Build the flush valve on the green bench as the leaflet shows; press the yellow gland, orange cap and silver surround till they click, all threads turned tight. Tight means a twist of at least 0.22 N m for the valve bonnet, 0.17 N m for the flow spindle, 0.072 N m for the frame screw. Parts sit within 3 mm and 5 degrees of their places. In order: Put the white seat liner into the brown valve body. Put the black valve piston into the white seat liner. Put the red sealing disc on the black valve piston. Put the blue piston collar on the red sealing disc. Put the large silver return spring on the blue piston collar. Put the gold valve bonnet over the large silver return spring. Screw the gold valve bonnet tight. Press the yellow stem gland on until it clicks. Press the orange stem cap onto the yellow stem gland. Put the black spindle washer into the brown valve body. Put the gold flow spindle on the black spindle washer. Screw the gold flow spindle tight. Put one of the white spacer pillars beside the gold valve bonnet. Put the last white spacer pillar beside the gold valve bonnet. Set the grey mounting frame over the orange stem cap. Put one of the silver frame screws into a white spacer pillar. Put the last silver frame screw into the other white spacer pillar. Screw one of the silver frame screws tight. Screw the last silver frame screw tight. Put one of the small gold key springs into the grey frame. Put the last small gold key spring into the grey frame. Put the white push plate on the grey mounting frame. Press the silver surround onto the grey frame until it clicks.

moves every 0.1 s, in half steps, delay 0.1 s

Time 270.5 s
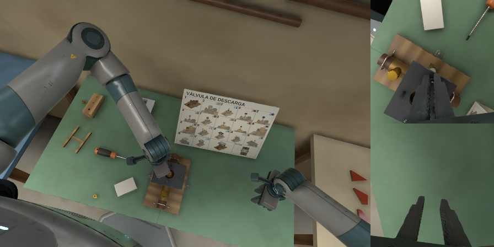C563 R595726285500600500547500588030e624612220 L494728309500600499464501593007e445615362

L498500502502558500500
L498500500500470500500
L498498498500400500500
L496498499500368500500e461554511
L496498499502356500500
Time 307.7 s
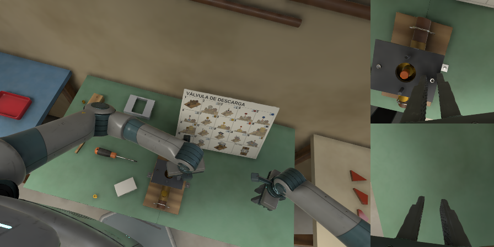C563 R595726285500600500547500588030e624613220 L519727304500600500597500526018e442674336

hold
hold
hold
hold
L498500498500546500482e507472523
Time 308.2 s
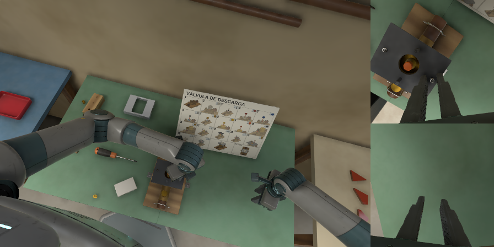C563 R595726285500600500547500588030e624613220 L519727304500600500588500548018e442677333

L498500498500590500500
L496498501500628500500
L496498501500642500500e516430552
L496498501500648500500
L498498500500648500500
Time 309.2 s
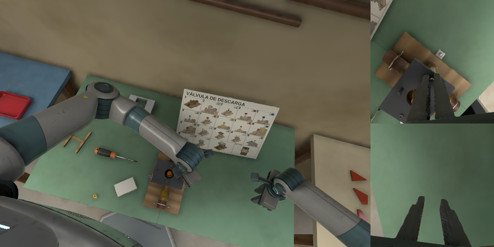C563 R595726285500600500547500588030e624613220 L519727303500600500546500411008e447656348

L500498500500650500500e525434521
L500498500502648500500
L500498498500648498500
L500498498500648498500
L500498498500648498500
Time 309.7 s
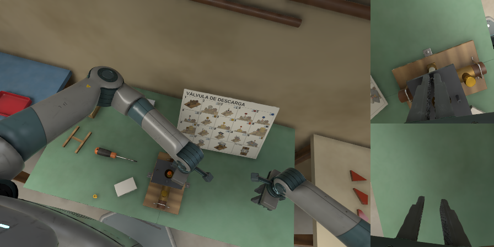C563 R595726285500600500547500588030e624612220 L519727304500600500448500415008e451644352

L500498498500650498500e527442508
L498498498500650500500
L498500498500650500500
L497500497500648498500
L497500497500648498500
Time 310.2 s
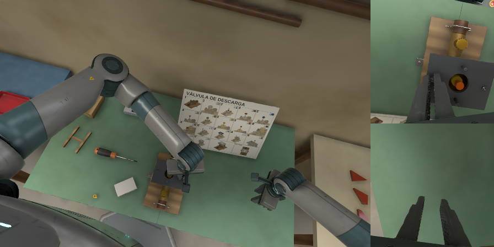C563 R595726285500600500547500588030e624613220 L519728304500600499400500501008e456633354

L497500497500648498500
L497500497500648500500e526452496
L495500497500634500510
L495500497500558500500
L496498499500470500500
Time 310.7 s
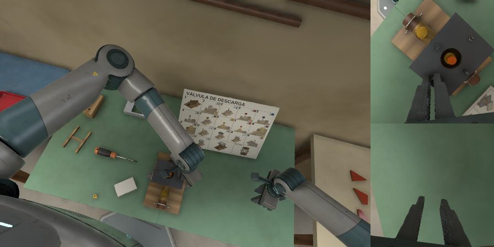C563 R595726285500600500547500588030e624613220 L519728303500600500447500585012e461624353

L498496500500400500500
L498498500500368500500
L498498500500356500500
L498498500502352500500
L498498498502352500500e479546499
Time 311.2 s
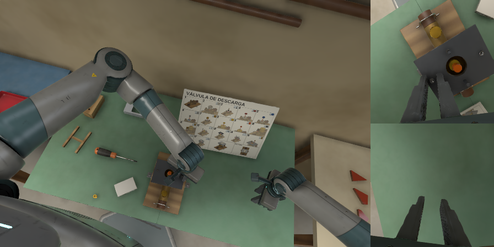C563 R595726285500600500547500588030e624613220 L519728303500600499413500549018e458628354

L498500498502350500500
L498500498500352500500
L498500498500350500500
L498498500500352500500e479552490
L496498501500350500500
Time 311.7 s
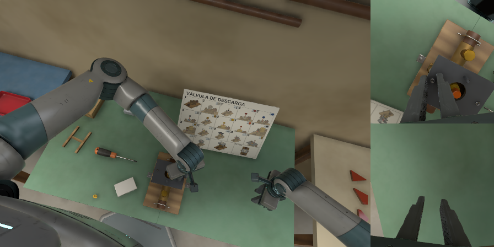C563 R595726285500600500547500588030e624613220 L519728303500600500413500451018e453638353

L496498499500352500500
L496500499500352500500
L498498498502352500500e483558479
L498500498500350500500
L498498498500350500500
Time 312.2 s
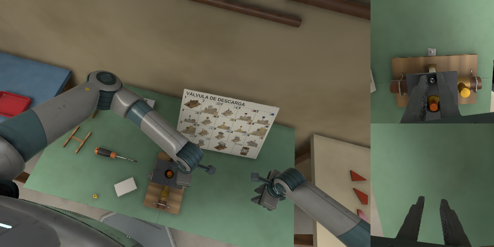C563 R595726285500600500547500588030e624613220 L519728304500600500497500400018e449650350

L498500498500350500500e485560471
L496498499500352502500
L498500498500352502500
L496500499500352500500
L498500498502352500500e486566456
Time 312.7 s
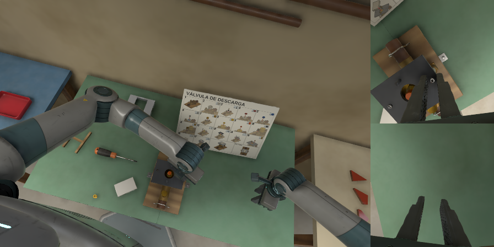C563 R595726285500600500547500588030e624613220 L519728304500600500584500446018e445662345

L496498499502352500500
L498498498502358500500
L498498498500396500500
L498500498500440500500
hold
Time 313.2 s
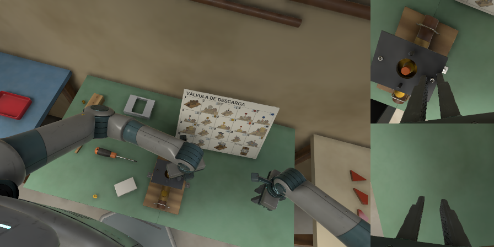C563 R595726285500600500547500588030e624613220 L519728303500600500592501538018e442675335

hold
hold
hold
L498496498
L498494498
hold
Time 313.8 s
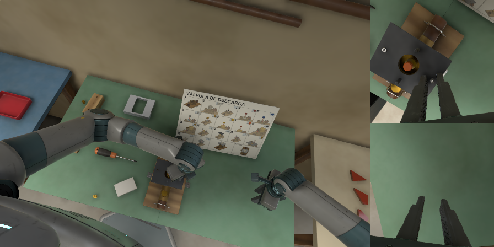C563 R595726285500600500547500588030e624613220 L519728304500600500588501548018e442677334

L498496498502508500482
L498498498502546500500e507472523
L498498498500590500500
L498498498500624500500
L498498498500640500500e516432550
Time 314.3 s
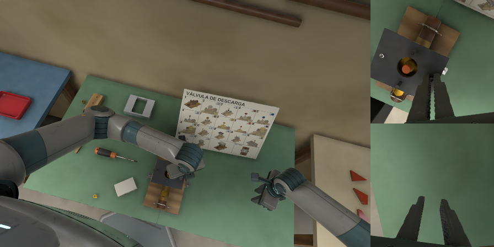C563 R595726285500600500547500588030e624613220 L519727304500600500596500530007e442674337

L498498498500646500500
L498498498500648500500
L498500498500648500500
L498500498500648500500e520432534
L498500498500648500500
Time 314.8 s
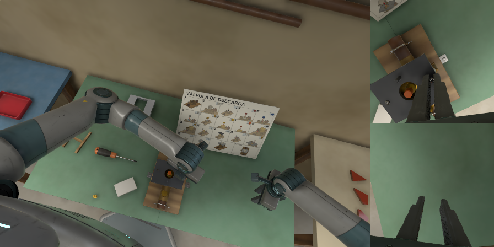C563 R595726285500600500547500588030e624613220 L519727304500600500577500437007e445661345

L498500498500648500500
L498500498500648500500
L498500498500648500500
L498500498500648500500e524438517
L498500498500650500500
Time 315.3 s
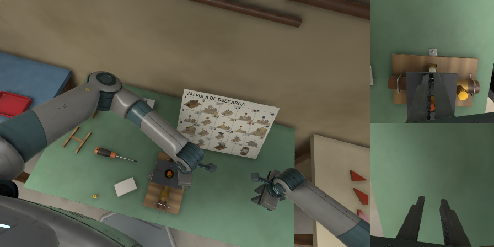C563 R595726285500600500547500588030e624613220 L519727303500600500486500401007e450648351

L498500498500650500500
L498500498500650500500
L498500498500648500500
L498500498500648500500
L498500498500648500500e527448502
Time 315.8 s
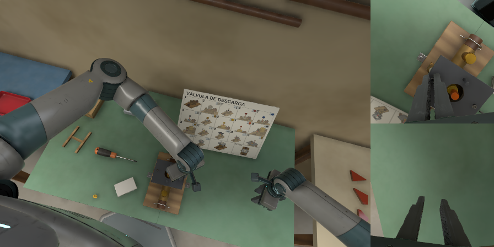C563 R595726285500600500547500588030e624612220 L519727303500600500408500461007e454637353

L498500498500648500500
L498500498500648498500
L498500498500650498500
L498500498500650500500
L498500498500634500510
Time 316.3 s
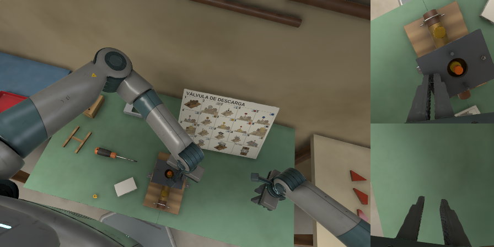C563 R595726285500600500547500588030e624613220 L519727303500600500418500558007e459627353

L498500498500558500500
L498500498500470500500e496506501
L498496500500400500500
L496496501500368500500
L496498501500356500500
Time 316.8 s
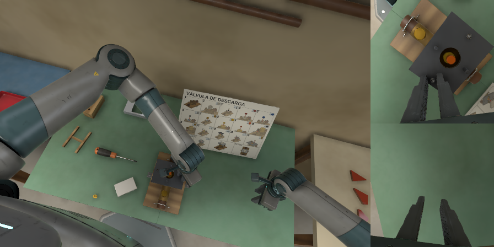C563 R595726285500600500547500588030e624613220 L519728303499600500438500578017e460624353

L496498499502352500500
L498498498502350500500
L500498498502350500500e481548496
L498500498500352500500
L498500498500352500500
